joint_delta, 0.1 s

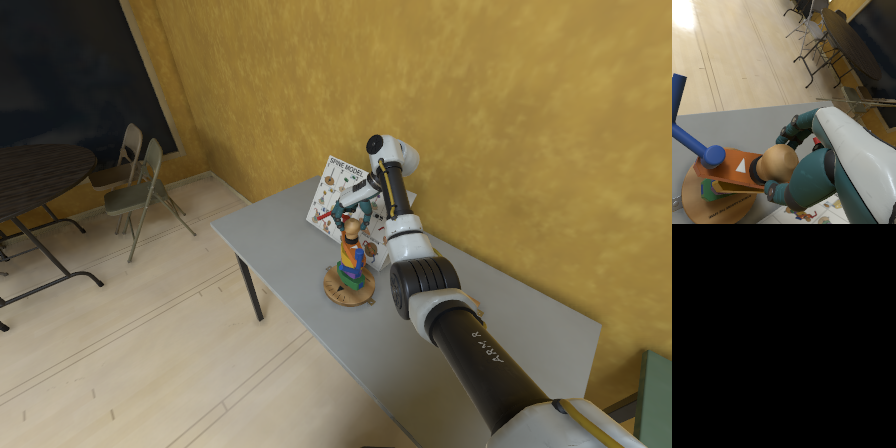R joints 62 9 59 43 -107 -63, 625 -207 262, 0 0 -100, 29 96 0, 42, tips 15 18 124, 24 75 125, 6 75 125, -10 41 66, -22 39 60. Torso joints 387. Base. Camera 86 -24 721, 76 -19 -63, -24 -97 0

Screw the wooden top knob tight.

R461500573482522592495t500503500i500499500m500498500r500500499l500500500 B500500500
